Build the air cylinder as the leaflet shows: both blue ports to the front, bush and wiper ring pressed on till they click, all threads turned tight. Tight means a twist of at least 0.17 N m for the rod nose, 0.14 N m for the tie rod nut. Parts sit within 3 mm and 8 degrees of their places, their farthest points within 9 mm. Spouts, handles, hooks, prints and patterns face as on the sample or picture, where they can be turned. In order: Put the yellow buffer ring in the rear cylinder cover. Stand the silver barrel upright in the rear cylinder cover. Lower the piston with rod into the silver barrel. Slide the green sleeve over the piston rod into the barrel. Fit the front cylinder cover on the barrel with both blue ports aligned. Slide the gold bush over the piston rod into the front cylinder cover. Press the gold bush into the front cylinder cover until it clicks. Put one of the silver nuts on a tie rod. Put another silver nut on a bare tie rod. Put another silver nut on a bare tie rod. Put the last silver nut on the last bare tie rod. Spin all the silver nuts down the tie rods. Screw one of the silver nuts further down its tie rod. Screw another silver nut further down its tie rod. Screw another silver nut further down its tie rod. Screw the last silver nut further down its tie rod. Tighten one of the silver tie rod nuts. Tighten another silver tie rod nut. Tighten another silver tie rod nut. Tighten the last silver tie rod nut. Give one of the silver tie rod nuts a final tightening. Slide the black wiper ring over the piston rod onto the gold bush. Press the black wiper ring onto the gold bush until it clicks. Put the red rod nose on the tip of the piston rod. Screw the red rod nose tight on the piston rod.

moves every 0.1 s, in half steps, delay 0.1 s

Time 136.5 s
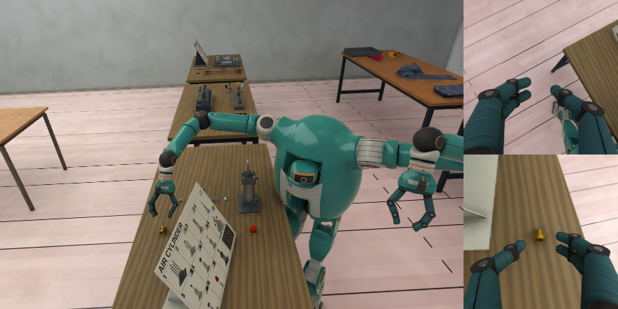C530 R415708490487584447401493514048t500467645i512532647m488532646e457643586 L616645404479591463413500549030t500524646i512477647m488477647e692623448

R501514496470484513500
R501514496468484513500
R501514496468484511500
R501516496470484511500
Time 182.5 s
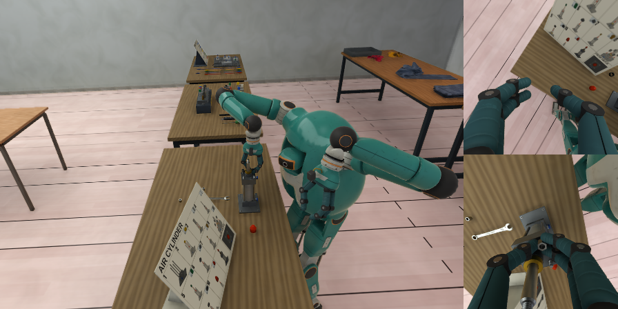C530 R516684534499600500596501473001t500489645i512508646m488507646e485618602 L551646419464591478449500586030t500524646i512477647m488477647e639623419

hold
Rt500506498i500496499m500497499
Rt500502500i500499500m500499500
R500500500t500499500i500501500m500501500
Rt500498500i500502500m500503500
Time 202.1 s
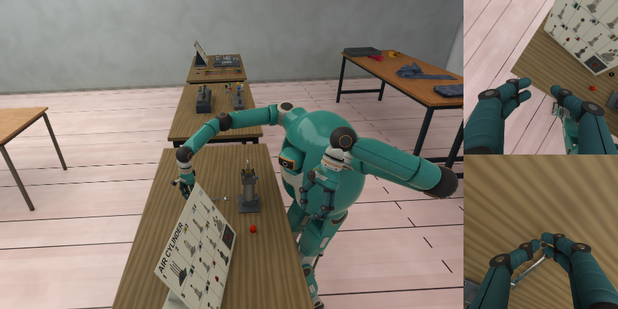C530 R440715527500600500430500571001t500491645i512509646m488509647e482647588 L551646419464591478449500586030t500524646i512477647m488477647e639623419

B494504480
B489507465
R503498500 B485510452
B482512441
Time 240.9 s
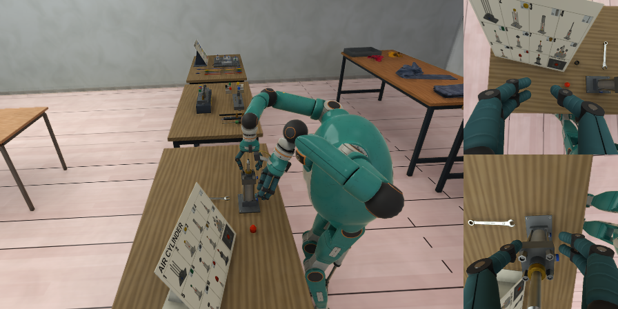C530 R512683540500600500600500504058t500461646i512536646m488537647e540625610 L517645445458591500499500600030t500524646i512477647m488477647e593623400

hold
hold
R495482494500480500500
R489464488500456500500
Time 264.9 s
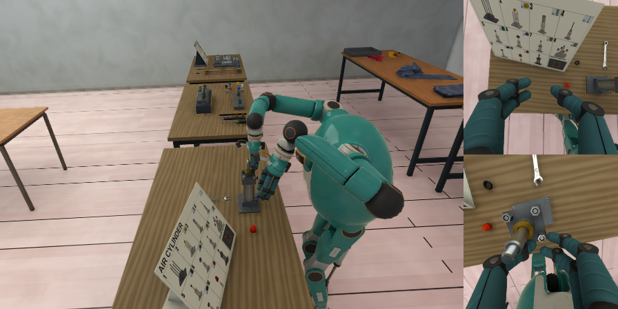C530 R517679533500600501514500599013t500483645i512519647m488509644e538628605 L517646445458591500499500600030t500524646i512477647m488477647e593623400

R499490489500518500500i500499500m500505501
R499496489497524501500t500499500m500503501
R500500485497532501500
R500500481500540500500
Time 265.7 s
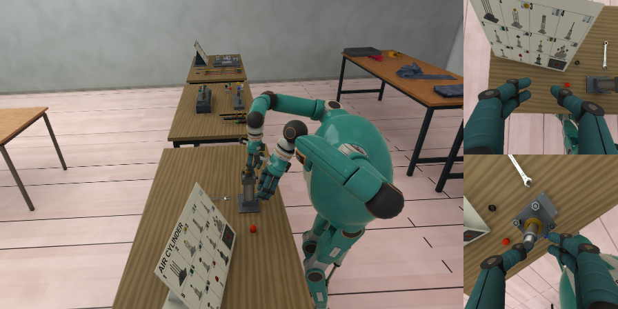C530 R517676526500600500565500576021t500480645i512519647m488518647e539624597 L517646444458591500499500600030t500524646i512477647m488477647e593623400

R500502485500536500500
R499504489500530500500
R499510489500524500500
R499516489500518500500
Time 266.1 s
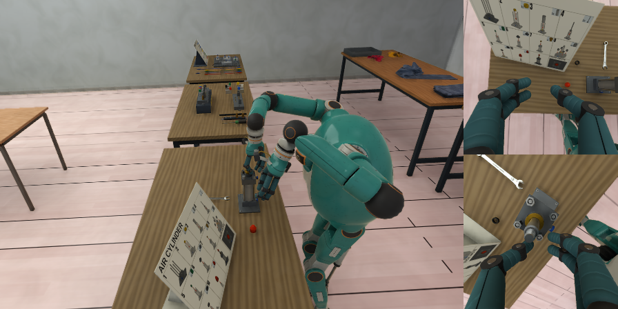C530 R517677523500600500581500559021t500480645i512519647m488518647e539624595 L517646445458591500499500600030t500524646i512477647m488477647e593623400

R501526492
R499534496
R500524500
hold
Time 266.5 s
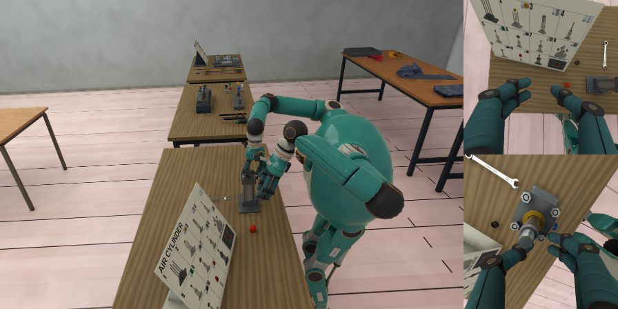C530 R517683521500600500585500552021t500480645i512519647m488518647e538627593 L517646445458591500499500600030t500524646i512477647m488477647e593623400

R500500500
hold
Rt500504500i500496500m500496500
R500498500t500505500i500495500m500495500
R502498501t500505500i500495500m500495500
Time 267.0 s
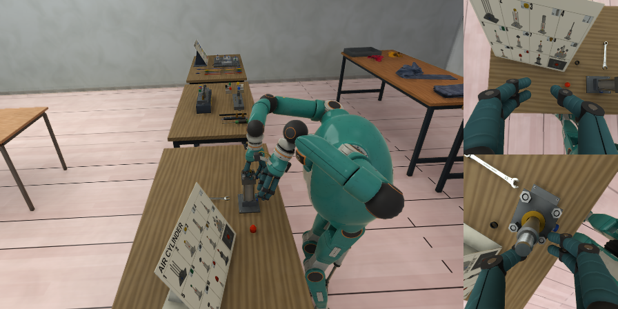C530 R517683521500600500585500552020t500481645i512518647m488518647e538627593 L517646445458591500499500600030t500524646i512477647m488477647e593623400

R502500501t500505500i500495500m500495500
R500502500t500505500i500495500m500495500
Rt500505500i500498500m500495500
R500502500t500502500i500500499m500494500
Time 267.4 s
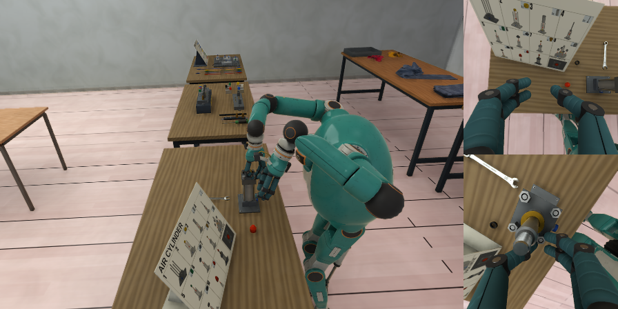C530 R517683521500600500585500552008t500487645i512513647m488512647e538627593 L517646445458591500499500600030t500524646i512477647m488477647e593623400

Rt500499500i500500499m500494500
Rt500506497i500494498m500496498
Rt500519490i500484494m500488493
Rt500530482i500475489m500481488
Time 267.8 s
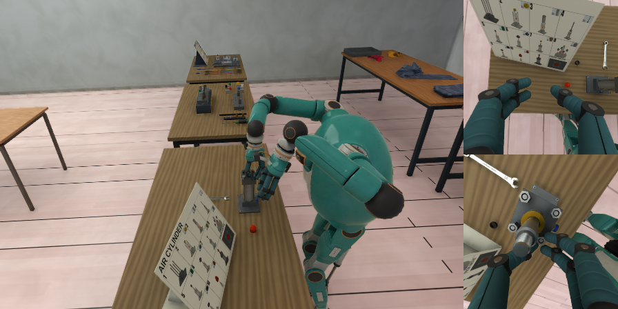C530 R517683521500600500585500552004t500488645i512513647m488505647e538627593 L517646445458591500499500600030t500524646i512477647m488477647e593623400

Rt500531480i500473486m500481488
Rm500486492
Ri500472486
R501498503500504500500
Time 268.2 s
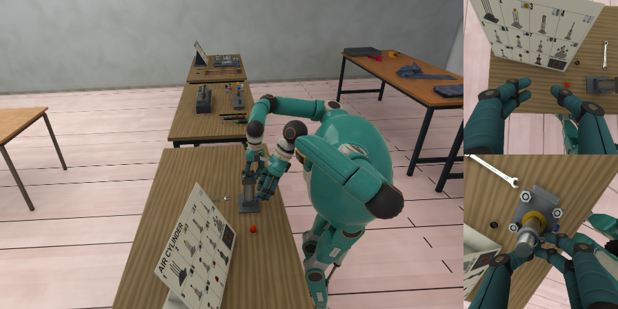C530 R517683521500600500585500552000t500492644i512513646m488496641e538627593 L517646444458591500499500600030t500524646i512477647m488477647e593623400

R501498503500516500500
R499498502499528502500
R499498502499534502500
R499498502500536500500
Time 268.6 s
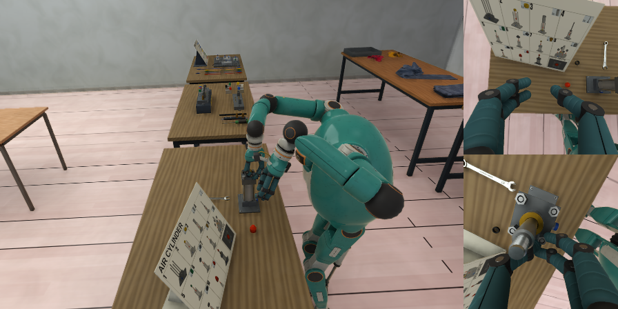C530 R517683521500600500592501539000t500492644i512513646m488496641e538627593 L517646444458591500499500600030t500524646i512477647m488477647e593623400

R499498502500538500500
R499498502500538500500
R499498502497536501500
R501498503499538502500
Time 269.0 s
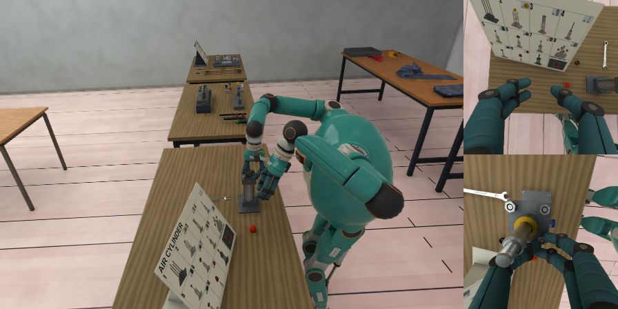C530 R516683521500600500599500513000t500492644i512513646m488496641e538626593 L517646444458591500499500600030t500524646i512477647m488477647e593623400

R501498503500538500500
R499498502500534500500
R502498501500522500500
hold
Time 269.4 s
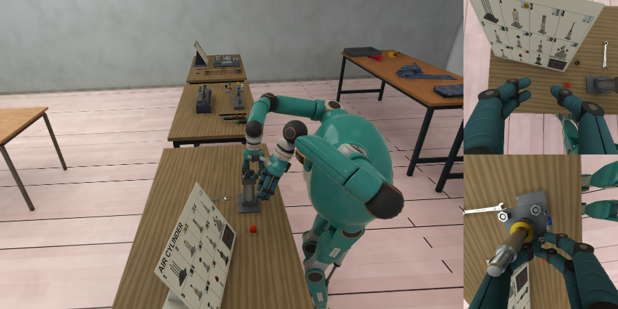C530 R516683521500600500599500487000t500492644i512513646m488496641e538625593 L517646445458591500499500600030t500524646i512477647m488477647e593623400

hold
hold
Rt500528482i500471485
hold
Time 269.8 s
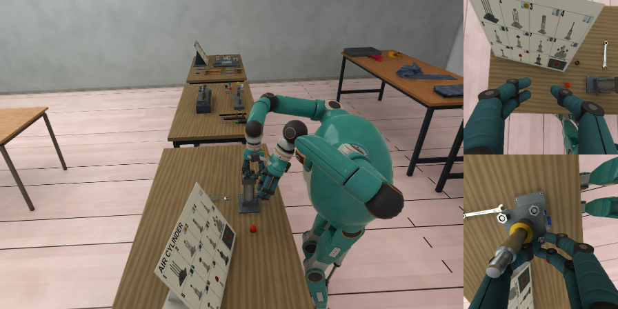C530 R516683521500600500599500486000t500492644i512513646m488496641e538625593 L517646445458591500499500600030t500524646i512477647m488477647e593623400

hold
hold
hold
hold
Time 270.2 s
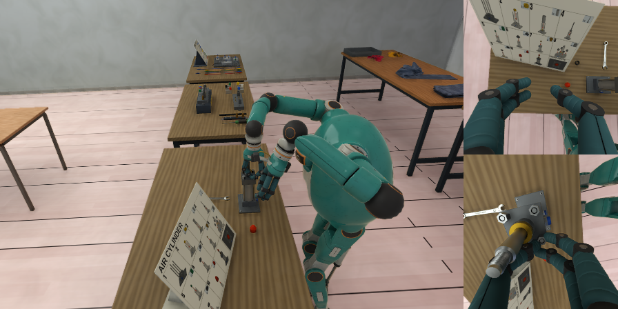C530 R516683521500600500599500486000t500492644i512513646m488496641e538625593 L517646445458591500499500600030t500524646i512477647m488477647e593623400

hold
R502498501t500524486i500475488m500490494
R500496500t500511495i500489496m500496498
Rt500499500i500501500m500501500
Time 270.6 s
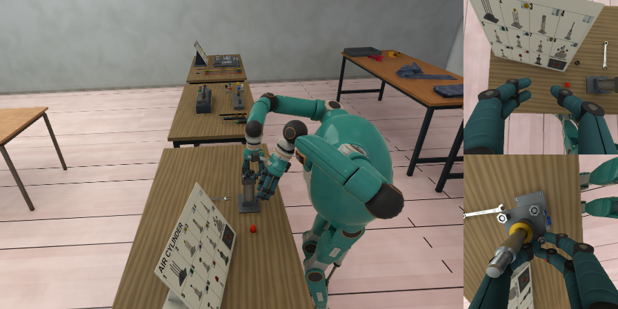C530 R516683521500600500599500486000t500492644i512513647m488496641e538625593 L517646445458591500499500600030t500524646i512477647m488477647e593623400

Rt500498500i500502500m500502500
Rt500498500i500503500m500503500
R500500500499496502500t500497500i500503500m500504500
R503500499500470500500t500493500i500507499m500514502
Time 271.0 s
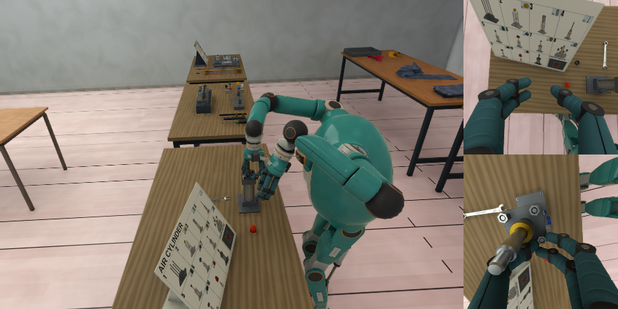C530 R516683521500600500599500486001t500489645i512516647m488499642e538625593 L517646445458591500499500600030t500524646i512477647m488477647e593623400

R506500500501442498500i500505500m500516504
R506502502500432500500t500494501i500501500m500514504
R504500501502430501500m500509503
R504498501502428501500m500505502
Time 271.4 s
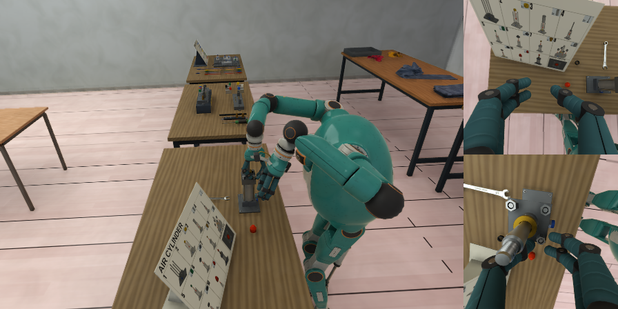C530 R517683521500600500594500534019t500481645i512520647m488515646e538626593 L517646445458591500499500600030t500524646i512477647m488477647e593623400

R504500501501428498500t500499500m500503501
R504502501501428498500
R504500501500432500500
R502498501500458500500m500501500
